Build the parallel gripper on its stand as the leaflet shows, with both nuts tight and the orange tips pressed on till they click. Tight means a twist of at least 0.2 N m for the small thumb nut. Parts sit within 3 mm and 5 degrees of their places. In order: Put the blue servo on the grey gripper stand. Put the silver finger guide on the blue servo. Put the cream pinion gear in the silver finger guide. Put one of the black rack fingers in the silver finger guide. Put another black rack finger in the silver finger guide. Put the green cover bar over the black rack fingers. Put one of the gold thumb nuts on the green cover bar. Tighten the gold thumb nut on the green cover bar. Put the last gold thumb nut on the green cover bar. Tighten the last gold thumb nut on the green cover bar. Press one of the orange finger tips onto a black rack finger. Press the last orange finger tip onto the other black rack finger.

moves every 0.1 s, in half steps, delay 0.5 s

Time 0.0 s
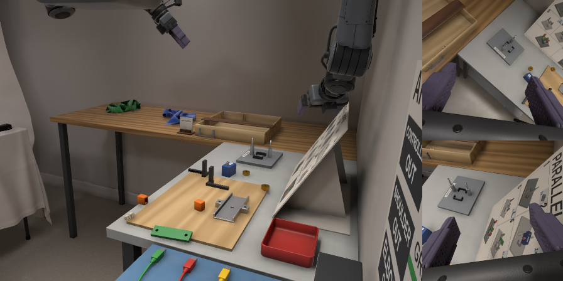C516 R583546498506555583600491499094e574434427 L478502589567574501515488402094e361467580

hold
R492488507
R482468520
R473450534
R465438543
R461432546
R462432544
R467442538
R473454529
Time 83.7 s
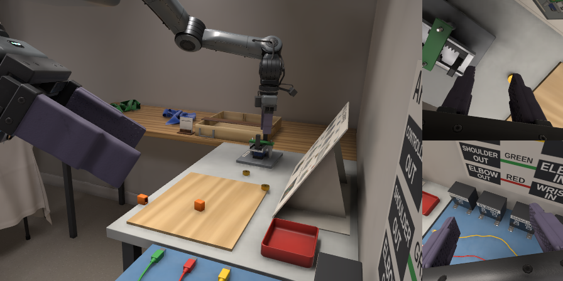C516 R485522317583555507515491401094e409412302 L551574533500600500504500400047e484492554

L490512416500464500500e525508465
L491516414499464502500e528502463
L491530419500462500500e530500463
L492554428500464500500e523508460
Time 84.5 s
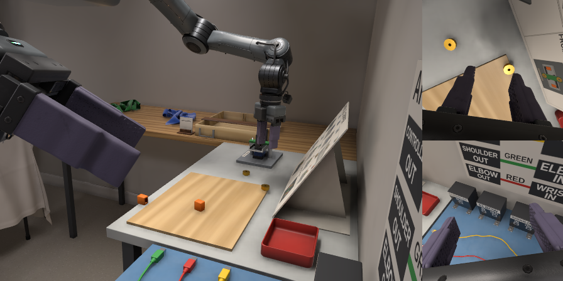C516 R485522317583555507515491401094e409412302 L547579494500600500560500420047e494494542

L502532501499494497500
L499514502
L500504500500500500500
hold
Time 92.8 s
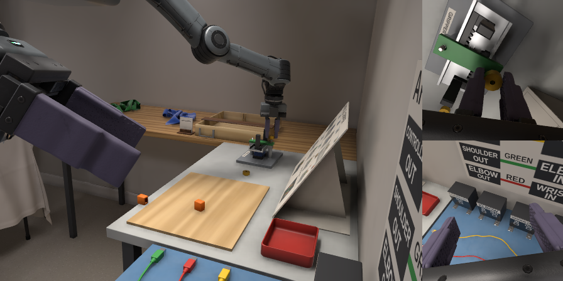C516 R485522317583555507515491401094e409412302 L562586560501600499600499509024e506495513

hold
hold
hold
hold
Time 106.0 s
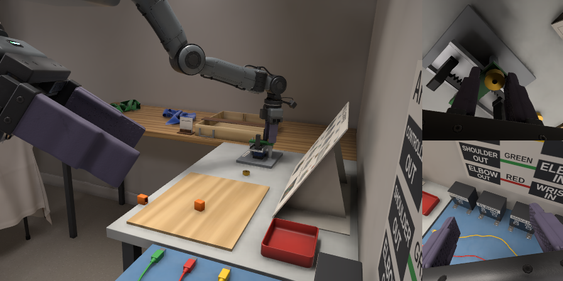C516 R485522317583555507515491401094e409412302 L562589560500600499538499408034e483512522

L502498501
hold
hold
hold
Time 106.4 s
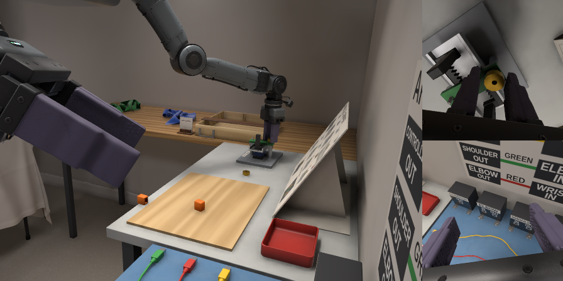C516 R485522317583555507515491401094e409412302 L562589560500600500540500408034e484512521

hold
hold
L501500503501546498500e501500498
L501500503501592498500e501500498
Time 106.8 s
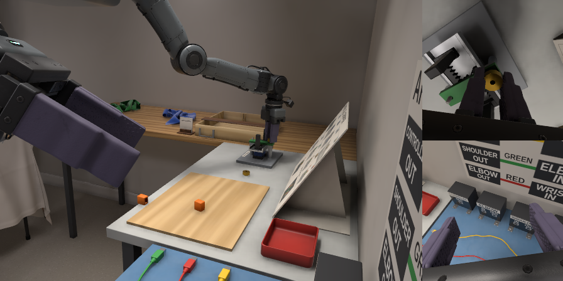C516 R485522317583555507515491401094e409412302 L562589560500600500540500408023e484512521

L501500503501606498500
L501500503501608498500
L501500503500608500500
L501500503500608500500
L501500503500608500500
L501500503500608500500
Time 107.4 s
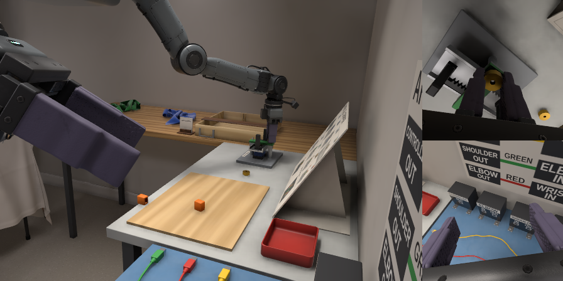C516 R485522317583555508515491401094e409412302 L562589560500600500477500403023e483512522

L501500503500608500500e505482537
L499500502500608500500
L500500500500608500500
L500500500500608500500
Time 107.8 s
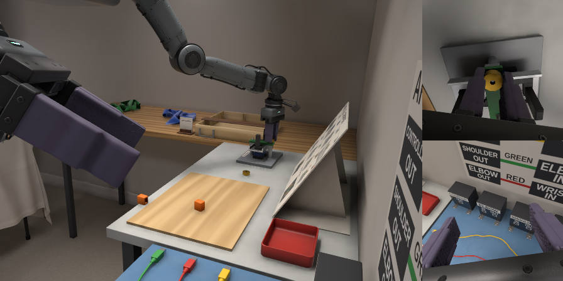C516 R485522317583555508515491401094e409412302 L562589560500600500413500451023e482511526

L500500500500608500500
L499500502500608500500
L499500502500608500500
L499500502500610500500
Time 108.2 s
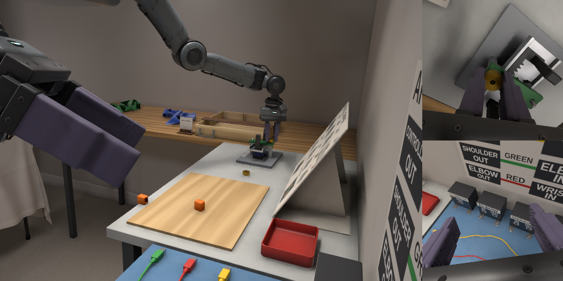C516 R485522317583555508515491401094e409412302 L562589560500600500405500530023e484507534

L499500502500608500500
L499500502500608500500
L499500502500608500500
L499500502500608500500
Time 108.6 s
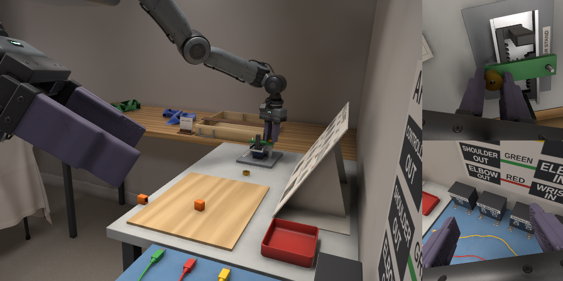C516 R485522317583555508515491401094e409412302 L562589560500600500458500591023e488501540

L499500502500608500500
L498500504500608500500
L498500504500608500500
L498500504500608500500
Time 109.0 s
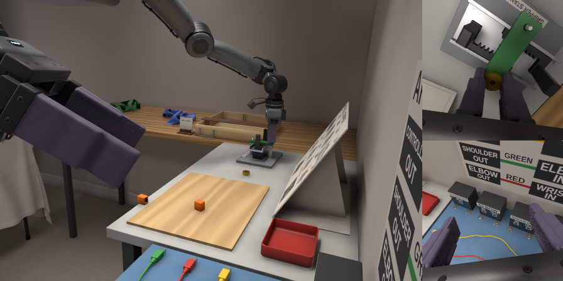C516 R485522317583555507515491401094e409412302 L562589560500600500538500593023e491495544

L498500504500608500500
L500500504500608500500
L500500504501608498500
L500500504501608498500
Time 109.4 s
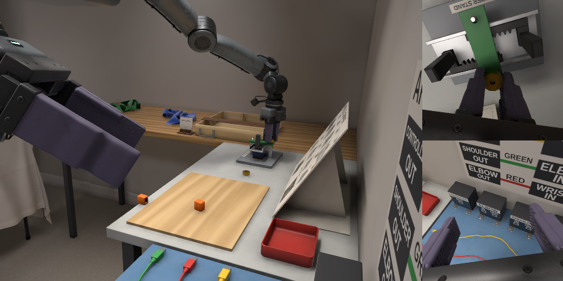C516 R485522317583555507515491401094e409412302 L562589560500600500594500535023e494491545

L500500504501608498500
L501500503501608498500
L501500503501608498500
L501500503501608498500
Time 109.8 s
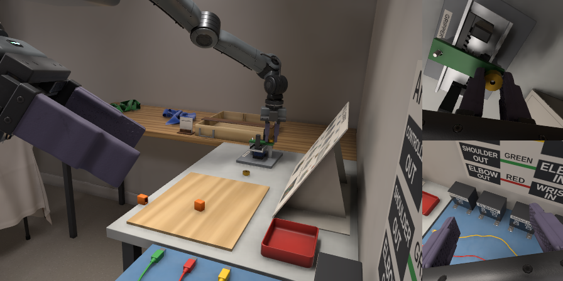C516 R485522317583555507515491401094e409412302 L562589560500600499589500455023e497488546

L501500503501606498500
L501500503501608498500
L501500503501608498500
L501500503501608498500
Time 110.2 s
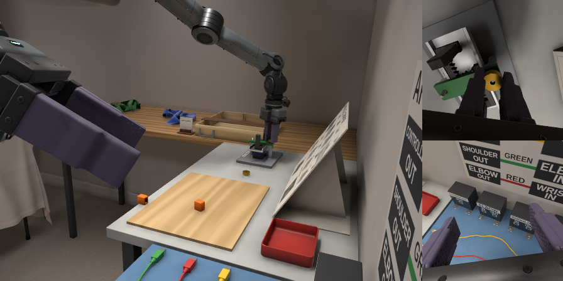C516 R485522317583555507515491401094e409412302 L562589560500600500528500404023e499486546

L501500503501608498500
L502500501503604499500
L502500501503584499500
L502500501500562500500
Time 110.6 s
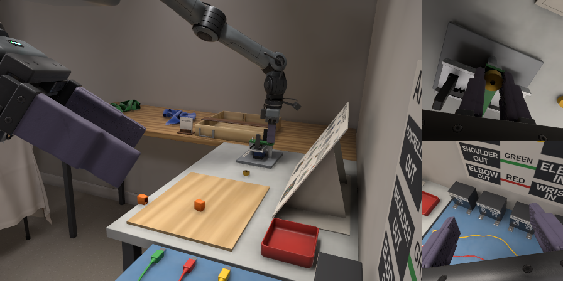C516 R485522317583555507515491401094e409412302 L562589560500600500449500414023e500483547

L502500501500552500500
L502500501501552498500
L502500501501552498500
L502500501501552498500
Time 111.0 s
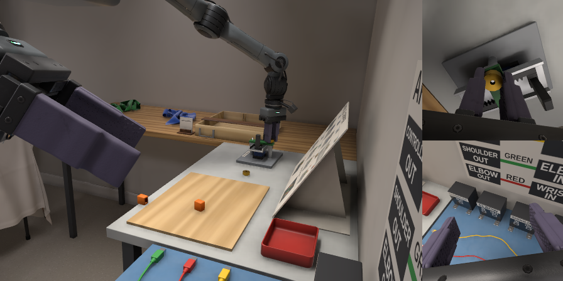C516 R485522317583555508515491401094e409412302 L562590560500600500407500462023e501481547

L503500499501552498500
L502500501501552498500
L500500500501536498500
hold
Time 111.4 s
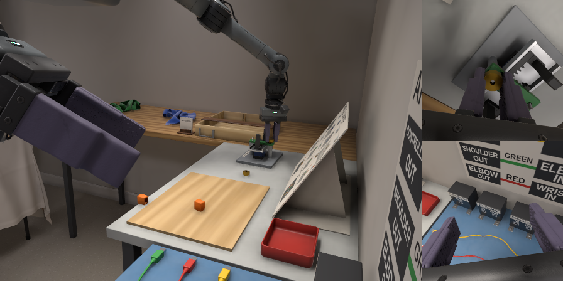C516 R485522317583555508515491401094e409412302 L562590560500600499400500507023e504474548

hold
L499500502500500500514
L499500502500500500511
hold
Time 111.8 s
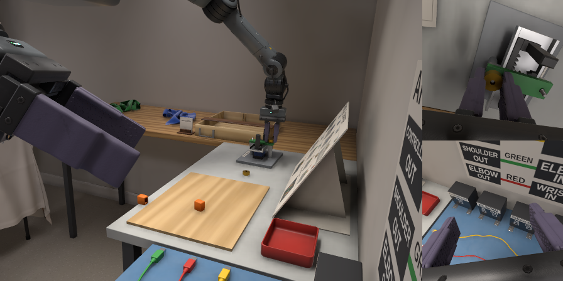C516 R485522317583555508515491401094e409412302 L562590560500600499407500537023e508467548

hold
hold
hold
L501500498500496500500
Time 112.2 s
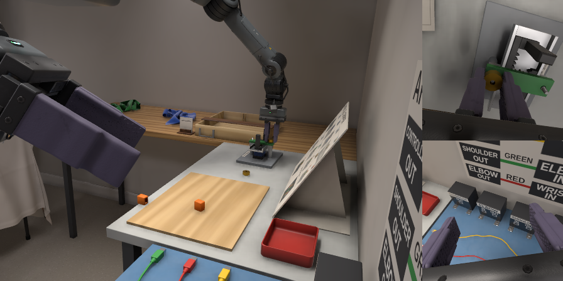C516 R485522317583555507515491401094e409412302 L562590560500600499407500537023e508467548

L500500500500462500500
L500500500500420500500
L499500502502398501500
L500500500500392500500
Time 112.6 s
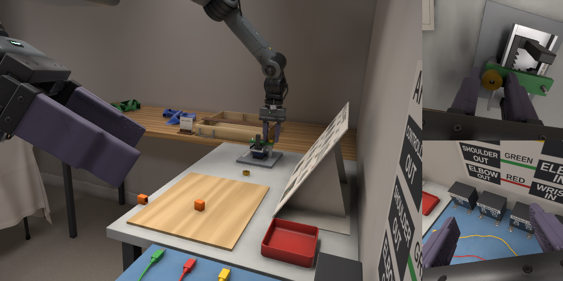C516 R485522317583555507515491401094e409412302 L562590561500600499407500537034e508466548

L501500498500392500500
L499500502500392500500
L501500498500392500500
L500500500500392500500
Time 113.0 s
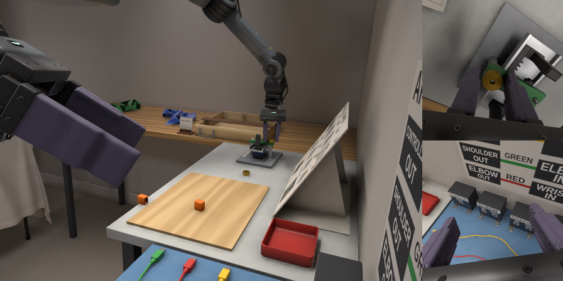C516 R485522317583555507515491401094e409412302 L562589561500600500403500477034e507469549

L501500498500392500500
L500500500500392500500
L500500500500394500500
L500500500500392500500
